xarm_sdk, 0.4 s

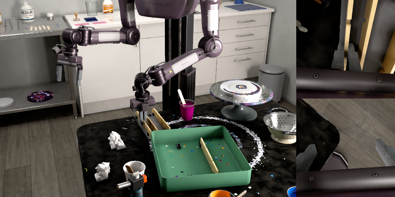R 471 -286 235, 26 0 -97, 0 -100 0, 110. L 329 30 34, 0 0 -100, -76 65 0, 5. Base. Camera 1566 825 819, -78 -48 -41, -52 86 -2
right.set_servo_cartesian([470.5, -286.0, 235.3, -179.9, -15.1, -0.1])
right.set_gripper_position(850)
left.set_servo_cartesian([328.9, 30.1, 33.7, 179.9, -0.1, -130.4])
left.set_gripper_position(38)
base.move(0.0, 0.0, 0.0)

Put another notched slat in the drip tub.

left.set_servo_cartesian([329.8, 31.7, 58.7, 179.9, -0.1, -130.6])
left.set_gripper_position(0)
base.move(-0.1, -0.2, 0.0)
